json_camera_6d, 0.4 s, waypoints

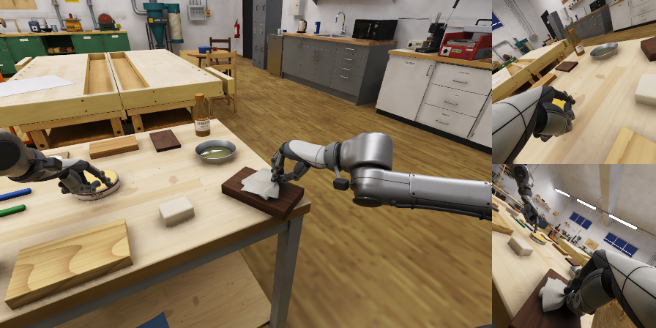R 82 33 654, -41 59 70, -71 -69 16, 0, tips 17 41 135, 26 52 135, 7 54 136, -11 52 132. L -370 90 593, 14 84 52, 1 53 -85, 0, tips 27 -85 102, 31 -119 132, 5 -44 70, -11 -40 64. Camera 449, 0 -85 -52
{"right": {"position": [0.082, 0.033, 0.654], "rotation": [-0.574, 0.428, -0.699, -0.708, -0.688, 0.160], "gripper": 0.000, "thumb": [0.017, 0.041, 0.135], "index": [0.026, 0.052, 0.135], "middle": [0.007, 0.054, 0.136], "ring": [-0.011, 0.052, 0.132]}, "left": {"position": [-0.370, 0.090, 0.593], "rotation": [0.991, -0.123, -0.060, 0.014, 0.528, -0.849], "gripper": 0.000, "thumb": [0.027, -0.085, 0.102], "index": [0.031, -0.119, 0.132], "middle": [0.005, -0.044, 0.070], "ring": [-0.011, -0.040, 0.064]}}

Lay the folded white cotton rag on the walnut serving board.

{"right": {"position": [0.094, 0.056, 0.659], "rotation": [-0.573, 0.427, -0.699, -0.710, -0.686, 0.163], "gripper": 0.000, "thumb": [0.019, 0.060, 0.128], "index": [0.022, 0.042, 0.131], "middle": [0.006, 0.048, 0.133], "ring": [-0.011, 0.052, 0.132]}, "left": {"position": [-0.370, 0.090, 0.593], "rotation": [0.991, -0.124, -0.060, 0.014, 0.528, -0.849], "gripper": 0.000, "thumb": [0.027, -0.086, 0.102], "index": [0.031, -0.119, 0.132], "middle": [0.005, -0.044, 0.069], "ring": [-0.011, -0.041, 0.064]}}
